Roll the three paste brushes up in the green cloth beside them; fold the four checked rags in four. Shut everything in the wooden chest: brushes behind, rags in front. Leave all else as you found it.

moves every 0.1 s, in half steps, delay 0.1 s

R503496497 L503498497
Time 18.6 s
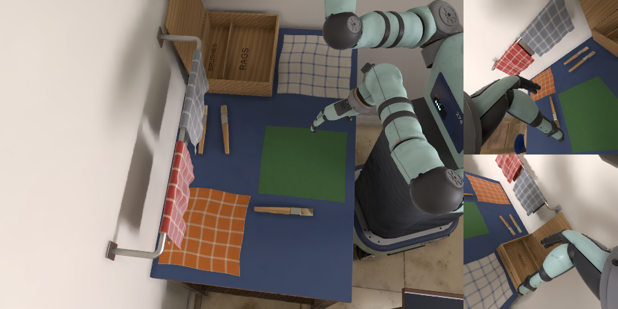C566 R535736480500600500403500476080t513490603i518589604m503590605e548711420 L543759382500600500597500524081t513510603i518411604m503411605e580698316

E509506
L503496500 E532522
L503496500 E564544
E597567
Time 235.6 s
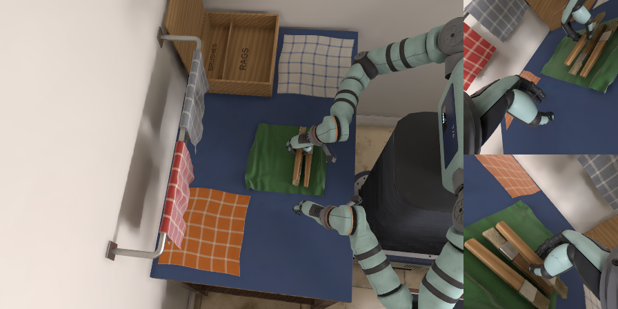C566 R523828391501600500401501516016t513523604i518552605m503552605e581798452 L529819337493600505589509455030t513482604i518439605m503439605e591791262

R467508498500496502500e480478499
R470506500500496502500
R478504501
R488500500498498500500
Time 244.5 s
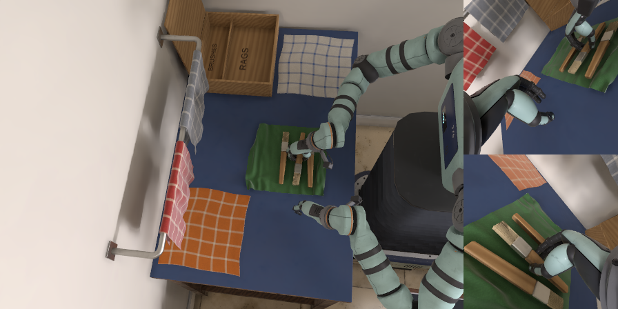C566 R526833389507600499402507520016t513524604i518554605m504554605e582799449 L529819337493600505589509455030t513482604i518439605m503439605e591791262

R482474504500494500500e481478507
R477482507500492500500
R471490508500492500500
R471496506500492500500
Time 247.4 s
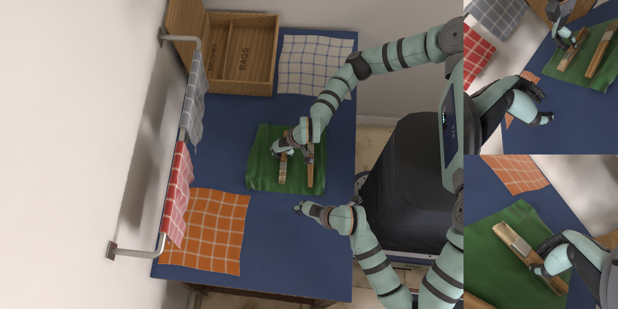C566 R513832391514599498402514513016t513524604i518554605m504553605e575792448 L529819337493600505589509455030t513482604i518439605m503439605e591791262

Rt500499500m500502500
Rt500499500i500502500m500502500
Rt500498500i500503500m500503500
Rt500495500i500506500m500506500
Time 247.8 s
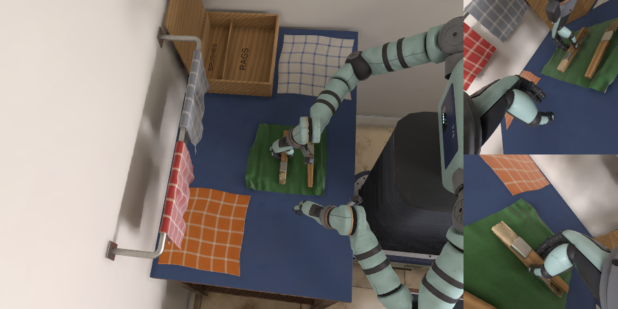C566 R513833391514599498402514513020t513522605i518555605m503555605e575792448 L529819337493600505589509455030t513482604i518439605m503439605e591791262

Rt500494500i500507500m500507500
hold
hold
hold
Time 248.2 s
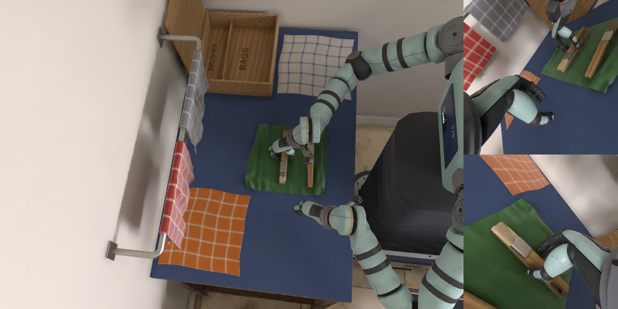C566 R513833391514599498402514513033t512516605i518562605m503563605e575792448 L529819337493600505589509455030t513482604i518439605m503439605e591791262

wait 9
R500492502
R502486502
R504478501
R506470501
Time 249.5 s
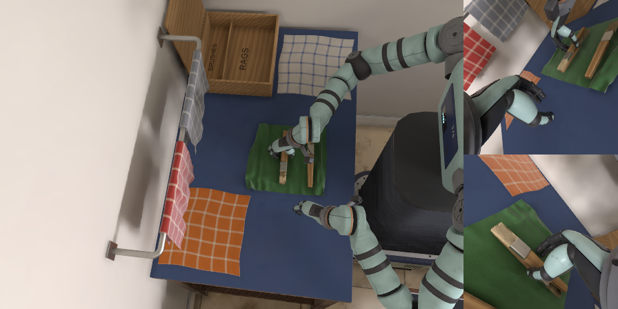C566 R513831391514599498402514513034t512516605i518563605m503563605e575792449 L529819337493600505589509455030t513482604i518439605m503439605e591791262

R512472498500500502500
R520476497501500504500
R528482498501500506500
R536488497501498508500
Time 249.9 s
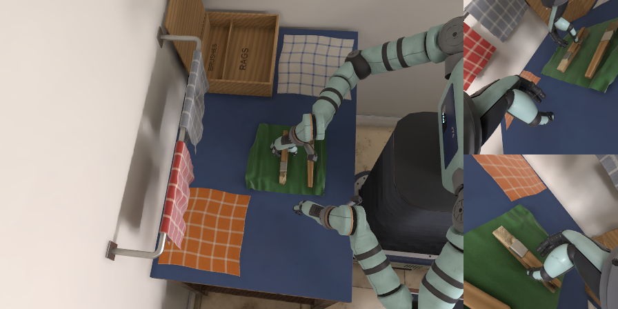C566 R516826390511599498402511513034t512516605i518563605m503563605e576793450 L529819337493600505589509455030t513482604i518439605m503439605e591791262

R538490497501498508500e511508511
R538492495501498506500
R536496495501498506500
R536504497501498504500
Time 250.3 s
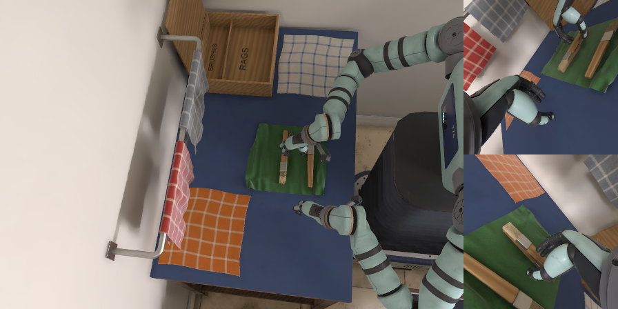C566 R524824389505600499401505512034t512516605i518563605m503563605e579795452 L529819337493600505589509455030t513482604i518439605m503439605e591791262

R536508497501496504500
R536510497501496504500
R534512498501496504500
R530510496501496504500
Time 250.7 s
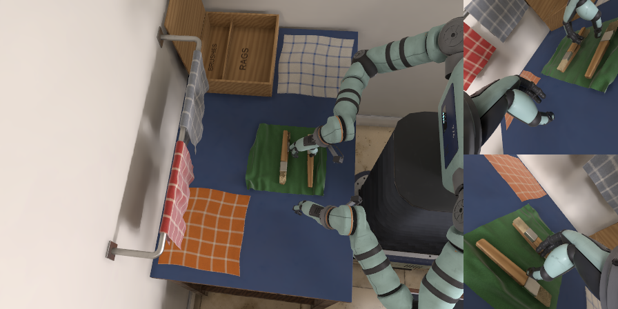C566 R531827388502600500400502509034t512516605i518563605m503563605e583799454 L529819337493600505589509455030t513482604i518439605m503439605e591791262

R522506497
R514504500500498502500
R508502501
hold
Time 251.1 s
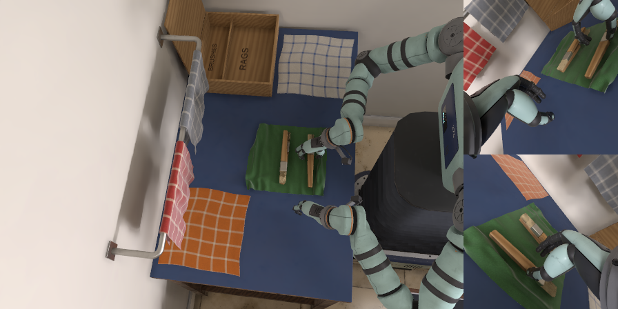C566 R535829388500600500400500507034t512516605i518563605m503563605e585801455 L529819337493600505589509455030t513482604i518439605m503439605e591791262

R502496500
hold
hold
R502500502
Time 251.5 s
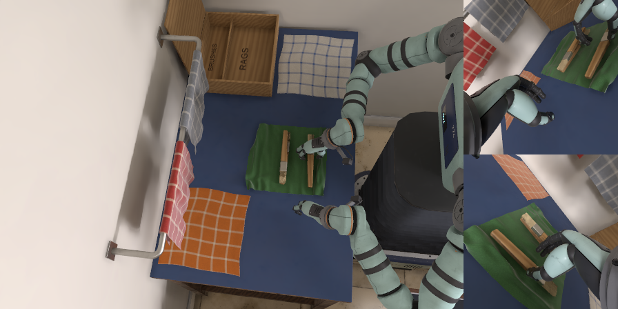C566 R535829387500600500400500507034t512516605i518563605m503563605e585801454 L529819337493600505589509455030t513482604i518439605m503439605e591791262

R502504502
R502508502
R502510502
R502514502
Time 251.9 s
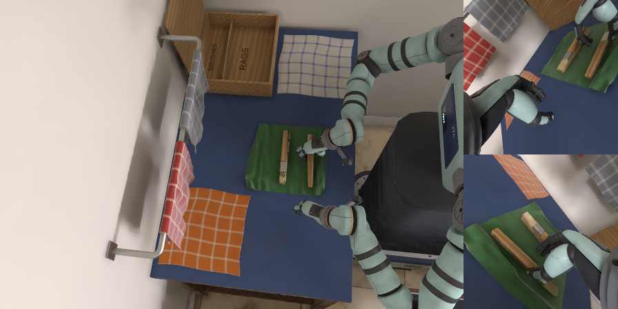C566 R535831388500600500400500507034t512516605i518563605m503563605e586801455 L529819337493600505589509455030t513482604i518439605m503439605e591791262

R502516502e497496506
R502514502500498500500
R502512502
R502508502
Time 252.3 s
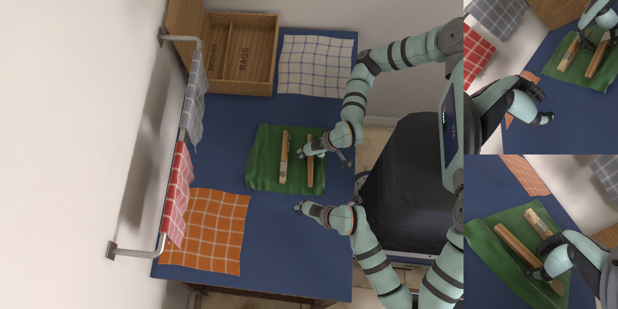C566 R535834388500600500400500506034t512516605i518563605m503563605e586801456 L529819337493600505589509455030t513482604i518439605m503439605e591791262

R502504500
R502500500
hold
hold
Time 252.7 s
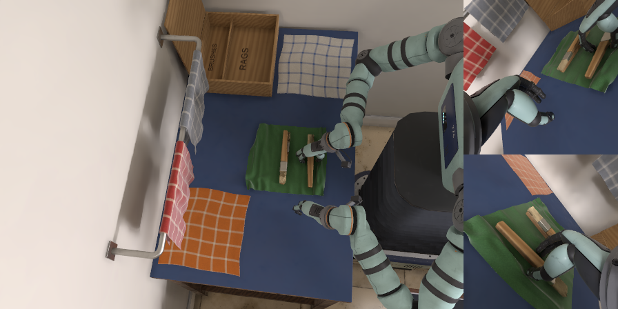C566 R535836387500600500400500506034t512516605i518563605m503563605e586801456 L529819337493600505589509455030t513482604i518439605m503439605e591791262

Rt500507500i500495500m500495500
hold
Ri500495500m500494500
Rt500505500i500495500m500494500
Rt500505500i500495500m500494500
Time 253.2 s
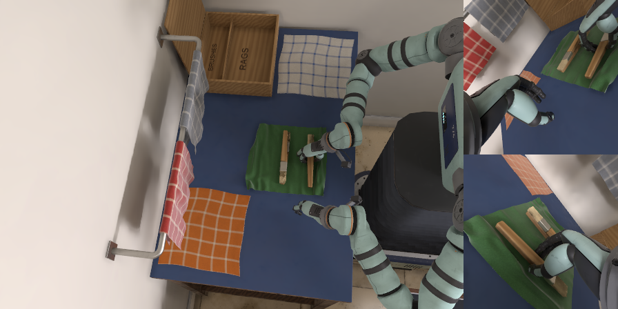C566 R535836388500600500400500506021t513523605i518557605m503556606e586801456 L529819337493600505589509455030t513482604i518439605m503439605e591791262

Ri500494500m500494500
Rt500500499i500496500m500499500
Rt500505499i499497499m500498499
Rt501510497i499495498m500497498
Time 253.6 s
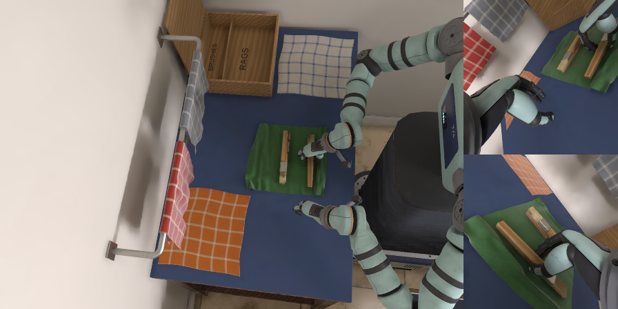C566 R535836388500600500400500506018t512523605i518553606m503554606e586801456 L529819337493600505589509455030t513482604i518439605m503439605e591791262

Rt501514497i499494498m500496498
Ri500494498
Ri500493498m500495499
Rm500495498
hold
R502498502
hold
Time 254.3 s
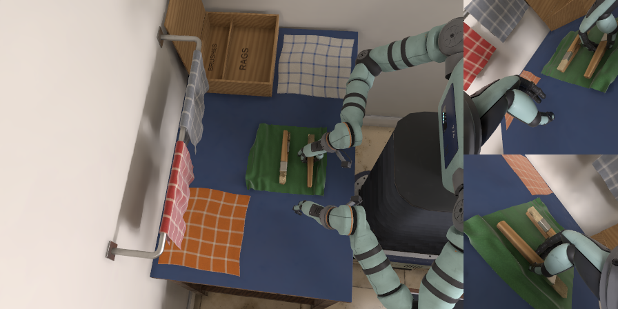C566 R535836388500600500400500506016t513525605i518553605m503553605e586801456 L529819337493600505589509455030t513482604i518439605m503439605e591791262

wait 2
R502492502
R500484502
R498474500
R494468501
R486468504
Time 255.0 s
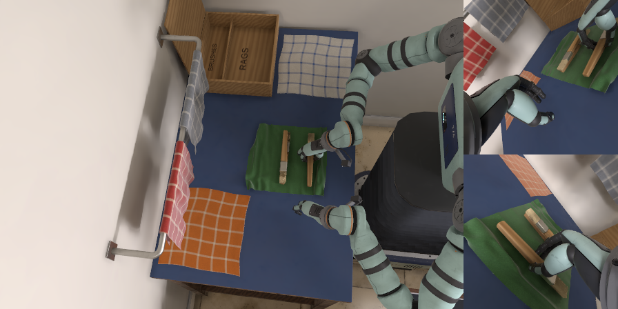C566 R535832388500600500400500506016t513525605i518553605m503553605e585800455 L529819337493600505589509455030t513482604i518439605m503439605e591791262

R476470505500502498500
R471476506
R467480506
R463484507500502500500
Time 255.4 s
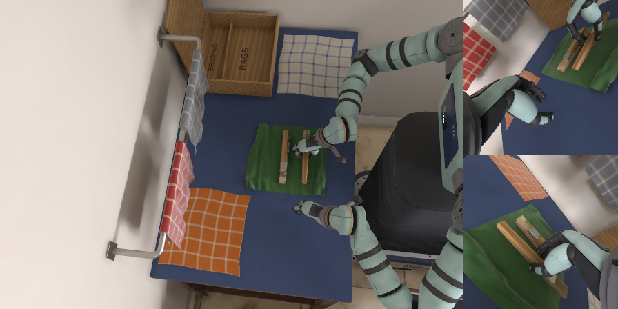C566 R529827388501600500400501507016t513525605i518553605m503553605e581797454 L529819337493600505589509455030t513482604i518439605m503439605e591791262

R463486507500502498500
R463492507e480478499
R463496507500502500500e480478499
R465500509
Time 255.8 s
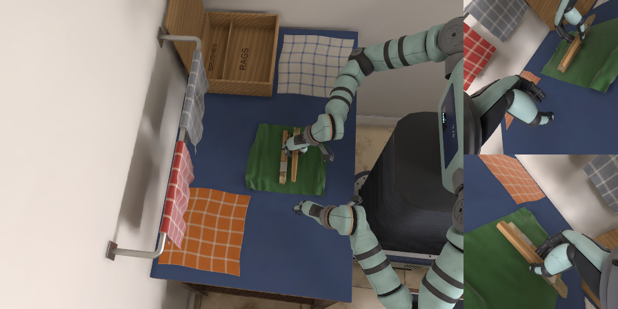C566 R519825390503600500400503508016t513525605i518553605m503553605e577793453 L529819337493600505589509455030t513482604i518439605m503439605e591791262

R469504508498500498500
R476502505
R486500504500500500500t500512497
R494498503
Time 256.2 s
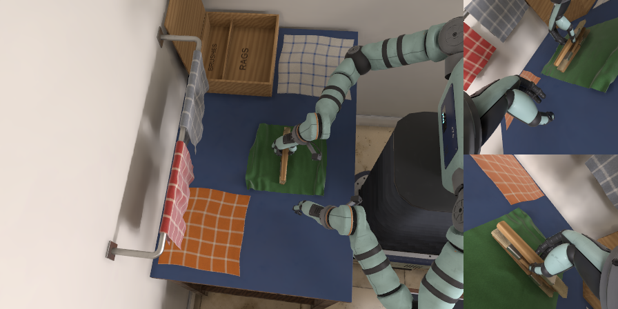C566 R513826391504600500400504508016t513525605i518553605m503553605e575791452 L529819337493600505589509455030t513482604i518439605m503439605e591791262

hold
hold
hold
R502498502
R504502499
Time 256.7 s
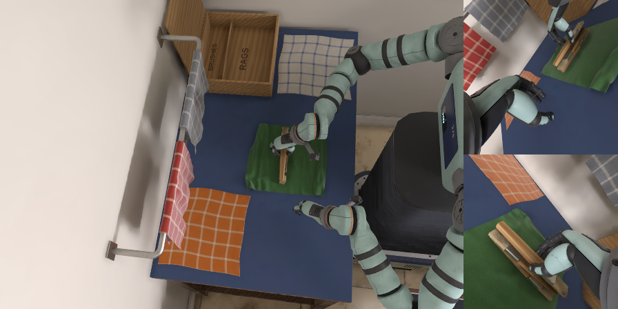C566 R513826391504600500400504508016t512525605i518553605m503553605e575791452 L529819337493600505589509455030t513482604i518439605m503439605e591791262

R504504499500500498500
R504504499
R502504500500500498500
R502504502
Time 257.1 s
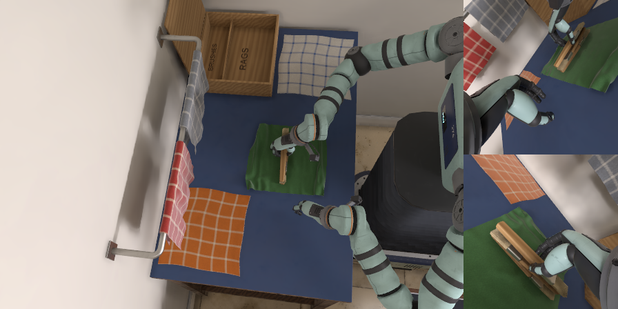C566 R513828390505600500400505508016t512525605i518553605m503553605e575791451 L529819337493600505589509455030t513482604i518439605m503439605e591791262

R502504502
R502502502
R502500502
hold
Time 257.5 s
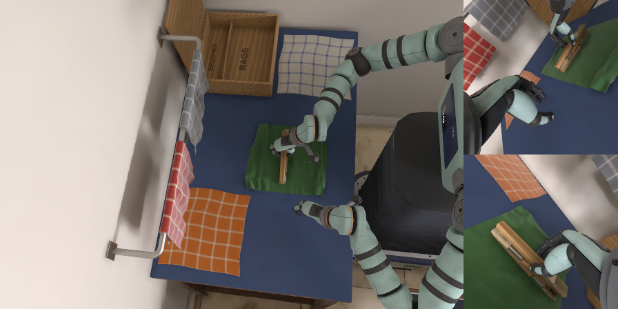C566 R513829390505600500400505508016t512525605i518553605m503553605e575791451 L529819337493600505589509455030t513482604i518439605m503439605e591791262

hold
Rt500508498i500496499m500497500
Rt500502500i500499500m500499500
Rt500499500i500501500m500501500
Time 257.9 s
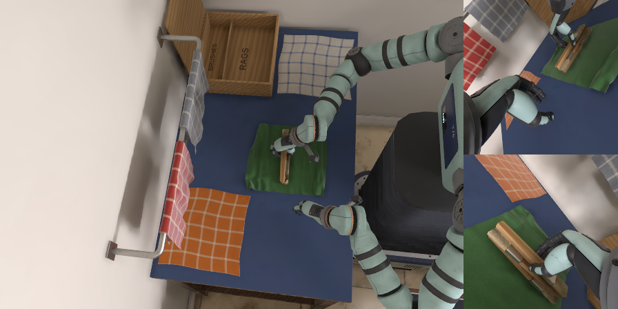C566 R513829390505600500400505508016t512524605i518553605m503554606e575791451 L529819337493600505589509455030t513482604i518439605m503439605e591791262

Rt500499500i500501500m500501499
Rt500498500i500502500m500502500
Rt500498500i500503500m500503500
Rt500493499i500507500m500507500
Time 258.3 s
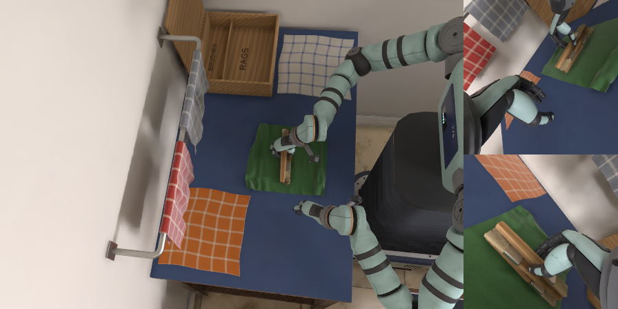C566 R513829391505600500400505508020t512522605i518555606m503555606e575791451 L529819337493600505589509455030t513482604i518439605m503439605e591791262

Ri500507499m500507499
Ri500505500
Rt501498500
hold
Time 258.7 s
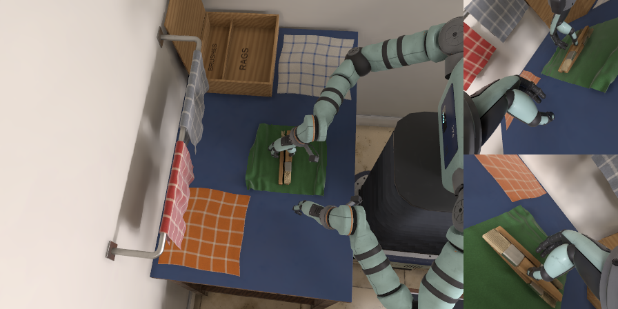C566 R513829391505600500400505508034t512516604i518563606m503563605e575791451 L529819337493600505589509455030t513482604i518439605m503439605e591791262

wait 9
R502494500
R502490500
R502482502
R502478504
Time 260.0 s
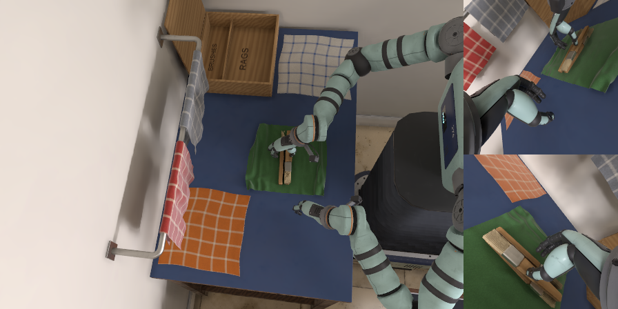C566 R513828390505600500400505508034t513516605i518563606m503563605e575791451 L529819337493600505589509455030t513482604i518439605m503439605e591791262

R502474504
R501474506
R496476517500502500500
R491478525
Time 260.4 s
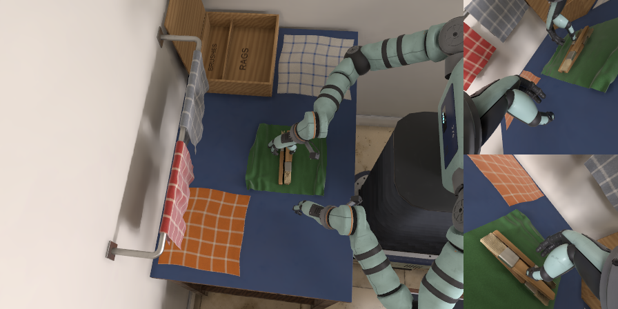C566 R513823391505600500401505509034t513516605i518563606m503563605e574790453 L529819337493600505589509455030t513482604i518439605m503439605e591791262

R488478536500502500500
R486480544500504500500
R484484546
R484486546500502500500
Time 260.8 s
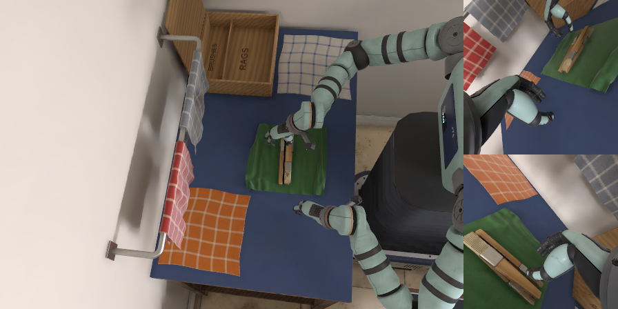C566 R509819400505600499401505511034t513516605i518563606m503563605e574787458 L529819337493600505589509455030t513482604i518439605m503439605e591791262

R480492545500502500500
R475498544
R473502542
R471506538
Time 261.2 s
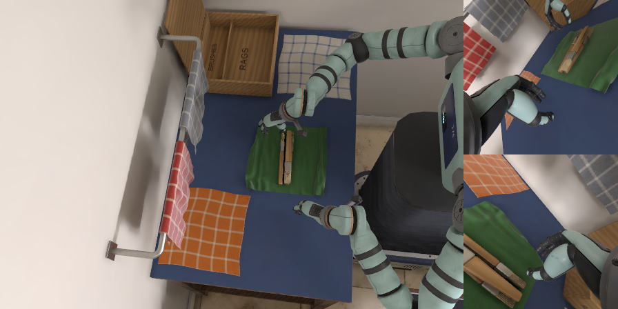C566 R504819409506600499401506512034t513516605i518563606m503563605e575785462 L529819337493600505589509455030t513482604i518439605m503439605e591791262

R470508536e497486510
R474506534
R483504524
R490502515
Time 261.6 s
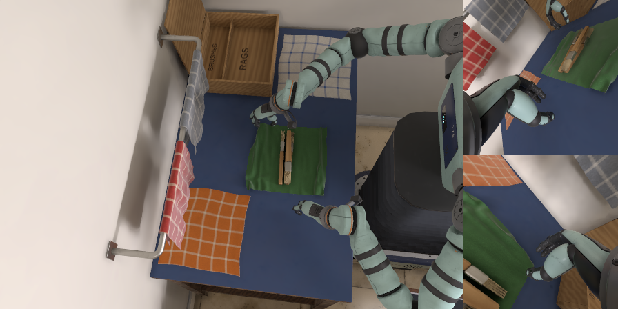C566 R497821417506600499401506512034t513516605i518563606m503563605e574783464 L529819337493600505589509455030t513482604i518439605m503439605e591791262

R495498509
hold
hold
hold
L493496507500498500500
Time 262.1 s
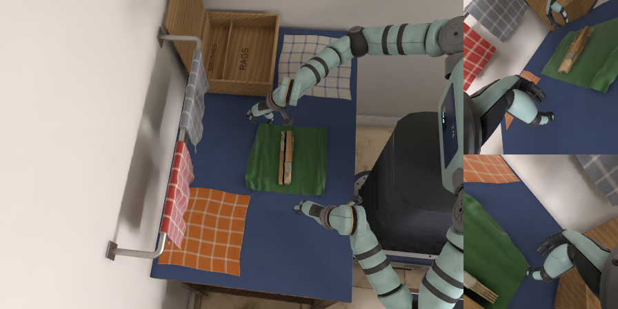C566 R496821418506600499401506512034t513516605i518563606m503563605e574783464 L529819337493600505589509455030t513482604i518439605m503439605e591791262

L482494516500496498500
R500498500 L467492528498492496500
R500500500 L455492540498488496500
R500500500 L447490545498486496500
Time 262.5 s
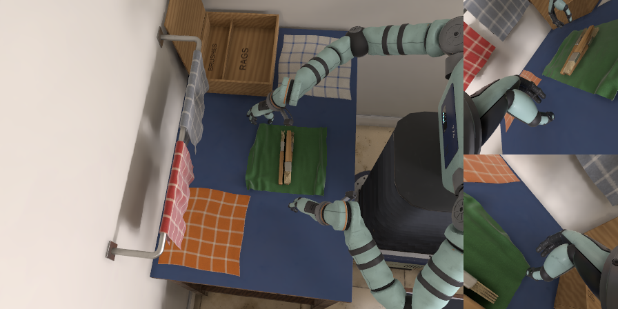C566 R496821418505600499401505512034t513516605i518563606m503563605e574783464 L524819341495600503591506459030t513482604i518439605m503439605e582793269

R500500500 L444490548497484494500
R500500500 L442490550497484494500
R502500500 L444492550498484496500
R502500498 L446500547498486496500
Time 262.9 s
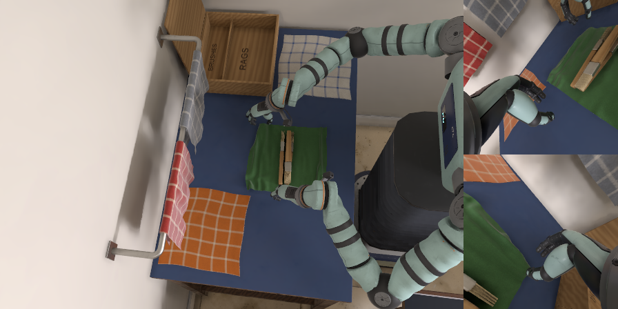C566 R495822418505600499401506512034t513516605i518563606m503563605e574783463 L510817352499600501595501470030t513482604i518439605m503439605e569793285

R499502496 L446508547499486496500
R498504496 L446514547500486498500
R498504496 L448520547500488498500
R500504498 L449522545500488498500
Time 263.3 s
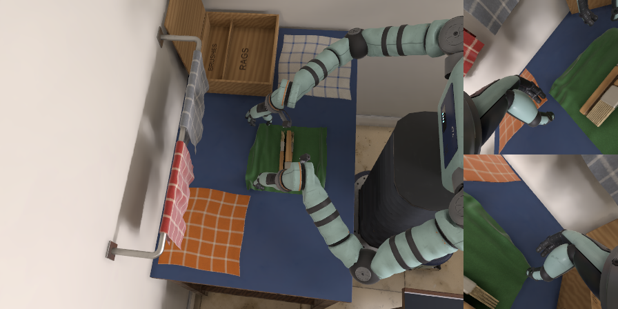C566 R494824417506600499401506512034t513516605i518563606m503563605e574783462 L496821363504600500598496481030t513482604i518439605m503439605e561792300

R500504498 L455518538500490498500
R500502498 L467512528500492500500
R500500498 L480506519
L493502509500498502500
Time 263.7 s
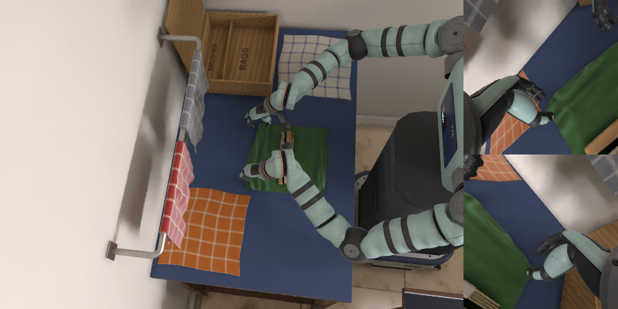C566 R494825417506600499401506512034t513516605i518563606m503563605e573783461 L489825370506600500599494487030t513482604i518439605m503439605e557789310

hold
hold
hold
hold
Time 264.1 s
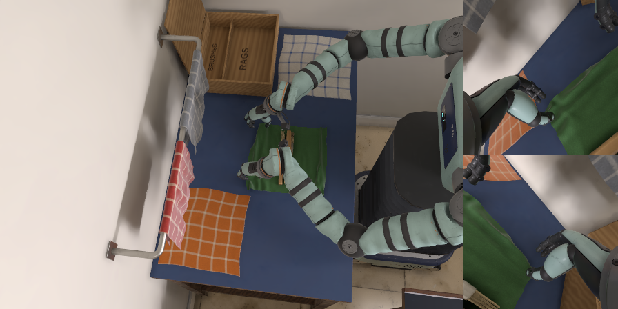C566 R494825417505600499401506512034t513516605i518563606m503563605e573783461 L488825370505600500599495488030t513482604i518439605m503439605e557789310

R502500500500502502500t500502500i500498500 L500500500t500499500
R504504499t500506499i500496499m501499500 L500504500500500502500t500493499i500504499m500502499
R504510498501500504500t500503500i500497500 L502510502501500504500t500499500i500501500m501500500
R502516498t500502500i500498500 L502516504501500504500t500494499i500504500m500502500
R504518498501500504500t500505499i500496499m500499500 L501520504501500504500t500502501i500500501m500501501
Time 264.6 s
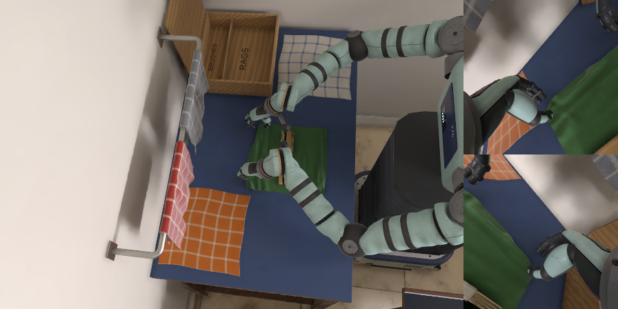C566 R494827417503600500401503512029t513519604i518560605m504562605e574785461 L488828371504600500599497488026t513479604i518441605m504440605e558790311

R504518498501500506500t500500499i500499500m500501501 L501520504501500506500t500497500i500501500m500501500
R504518498t500499500i500501500m500498500 L502516504t500503501i500499500
R502516498500500502500 L502514502i500499500
R502512500500500502500 L502514500500500502500
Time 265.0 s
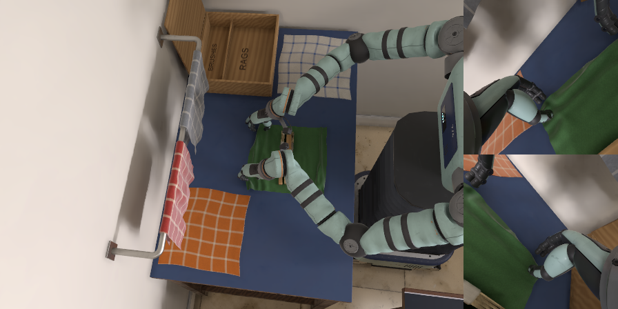C566 R494832416501600500401501512027t513520604i518559605m504561605e576787460 L488832372501600500599499488024t513478604i518442605m504441605e559792311

R502512502m500499500 L502512498
R502512502 L502510498
R502508500 L502508500
R502504498 L502506500
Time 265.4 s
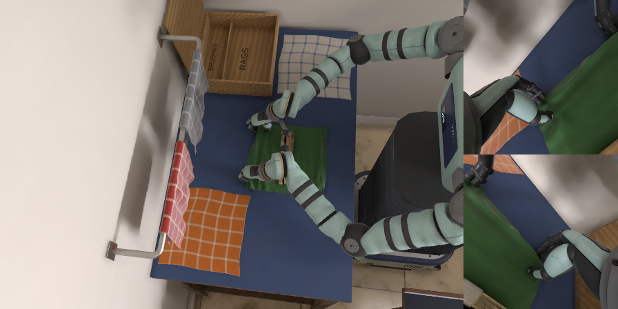C566 R494836416500600500401500512028t513519604i518559605m504560605e576788460 L487836372500600500599500488026t513480605i518441605m504441605e559793312

R502502500 L502502500
L502500500
R502502500 Lt500501500
hold
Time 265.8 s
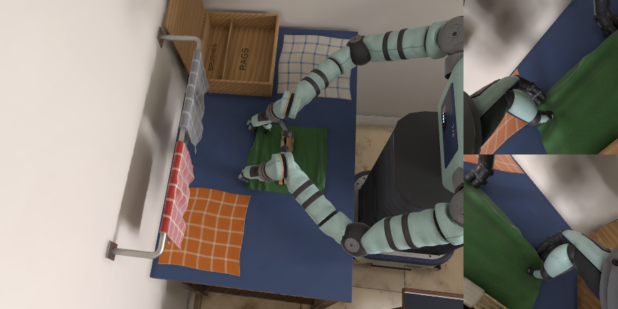C566 R494836416500600500401500512027t513519604i518559605m504560605e576788460 L488836372500600500599500488026t513480605i518441605m504441605e559793312

hold
R504502499t500504500i500496500m500496500 L504498499t500495500i500505500m500504500
R506502499 L506498499
R506502499i500495500m500495500 L506500499t500495500i500505500m500504500
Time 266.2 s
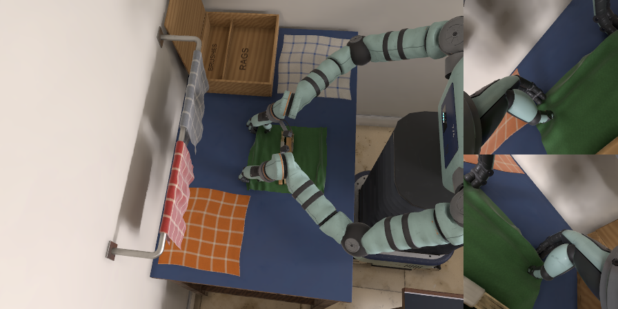C566 R494836416500600500401500512024t512521604i518558605m504557605e576789460 L488836372500600500599500488021t513477605i518444605m504444605e560793312

R506502499t500504500i500495500m500495500 L506500499t500495500i500505500m500504500
R506502499i500495500 L506500499t500495500i500505500m500504500
R506502499t500503500i500494500m500495500 L506500497t500495500i500505500m500504500
R508502499t500504500i500493499m500495500 L506500497t500495500i500506500m500504500e497496494
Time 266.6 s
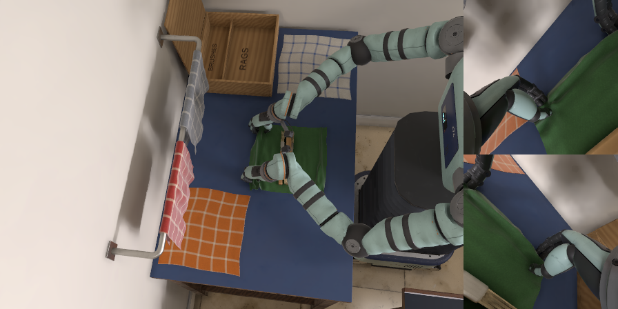C566 R495836416500600500401500512016t512525604i518555606m504552605e577789460 L489836372500600500599500488011t513472605i518449605m504448605e560793311

R508502499i500493499m500495500 L506500499t500495500i500506500m500504501
R506502501t500504500i500493499m500495500 L506500499t500495500i500506500m500504501
R506502501t501504500i500495500m500495500 L506500499t500494500i500506500m500505500
Ri500496500m500495500 Lt500494500i500506499m500506500
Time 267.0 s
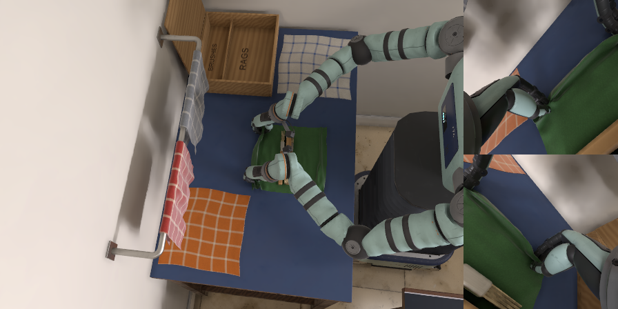C566 R496836416500600500401500512005t513529604i518548605m504546605e577789461 L490836372500600500599500488000t513467605i518455606m504453606e560793310

Rt500503500i500495500m500495500 Lt500493500i500507498m500506500
Rt500504500i500495500m500495500 Lt500494499m500506499
Rt500504500i500495499m500495500 Lt500495499i499504499m500503499
R502502500t500505500i500494499 Lt501489497i499507497m500504498
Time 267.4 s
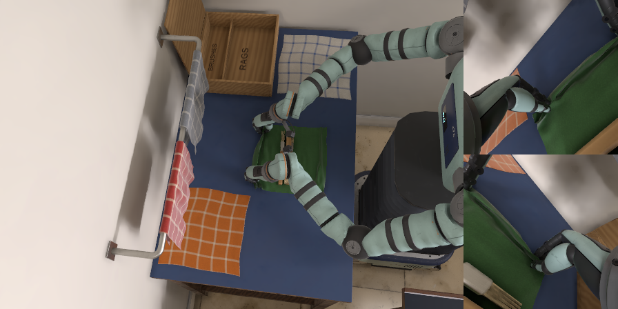C566 R496836416500600500401500512000t513530605i518543606m504541606e577789461 L490836372500600500599500488000t512466606i518458605m504457606e560793310

Rt500504499i499497499m500498499 Lt501485495i498509496m500505497
Rt501509497i499494498m500496498 Lt501483495i498510496
Rt501513495i498492497m500495497
Lm501505498
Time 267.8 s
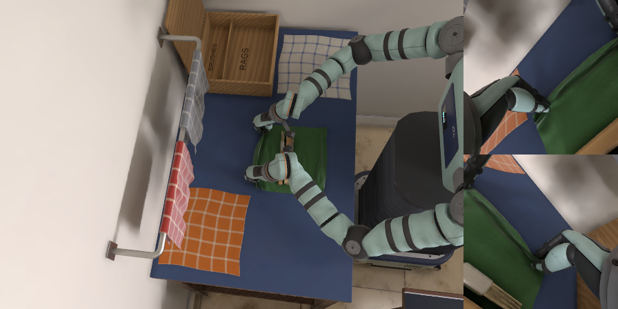C566 R496836416500600500401500512000t512531605i518542605m503540606e577789461 L490836372500600500599500488000t511466606i516459605m503458605e560793310

Ri499492497
Lt503483495
hold
Rt502514496i499492497 Lt503482494i500510495
R502500502t502518493i498489495m501494497 L504498498t503478492i500513494m500507497
R504496501500500502500t502519493 L504496498500500502500t504477492i500514494
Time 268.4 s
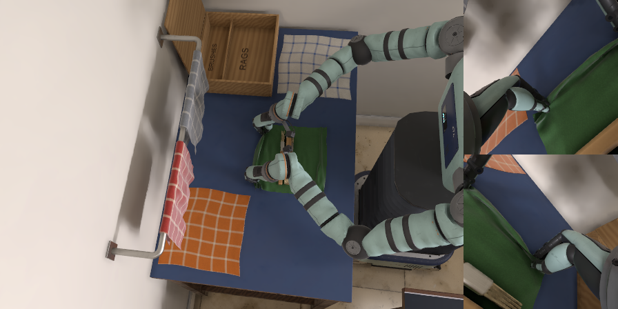C566 R496836416500600500401500512000t512531605i518541605m503540606e577789461 L490836372500600500599500488000t511465606i516458605m504458606e560793310

R504490499501500506500i499488495m501493497 L504490499501500504500m500507496
R506482499501500508500 L508480499501500506500t504483493
R510476499501500508500 L512476498501500508500
R512476498501500508500 L512476498501500508500
